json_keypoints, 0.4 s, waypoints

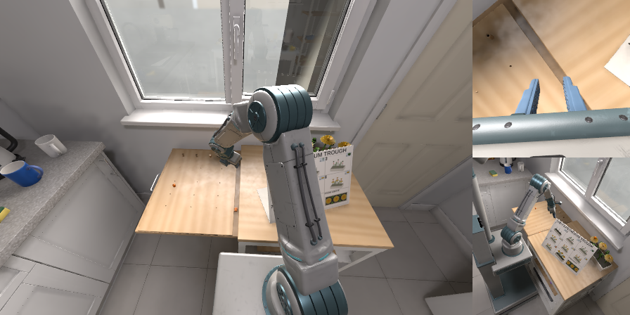R 566 197 145, 33 -19 -92, -52 -85 -1, 34. Base. Head 3 46. Camera 4 154 768, 70 3 -72, 5 -100 0
{"arm": {"points": [525.8, 220.1, 255.9, 579.9, 220.3, 145.5, 551.8, 174.2, 144.8]}, "base": [0.0, 0.0, 0.000], "head": [0.049, 0.798]}

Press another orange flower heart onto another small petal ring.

{"arm": {"points": [481.5, 216.9, 236.4, 523.6, 203.8, 121.6, 478.9, 173.6, 121.3]}}
